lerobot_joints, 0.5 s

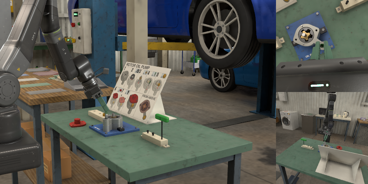R joints -24 40 115 -83 20 -59, 537 126 920, 46 -15 -87, -32 -95 0, 10. Torso joints 494. Base. Camera -172 -1338 1298, 51 84 -19, 86 -52 -1
{"j1.pos": -24.4, "j2.pos": 40.2, "j3.pos": 114.7, "j4.pos": -82.5, "j5.pos": 19.5, "j6.pos": -58.9, "grip.pos": 9, "t1.pos": 493.6, "forward.pos": 0.0, "left.pos": 0.0, "turn_left.pos": 0.0}

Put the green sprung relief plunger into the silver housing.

{"j1.pos": -23.3, "j2.pos": 41.8, "j3.pos": 115.1, "j4.pos": -89.2, "j5.pos": 18.9, "j6.pos": -53.0, "grip.pos": 0, "t1.pos": 493.6, "forward.pos": 0.1, "left.pos": 0.2, "turn_left.pos": 0.0}
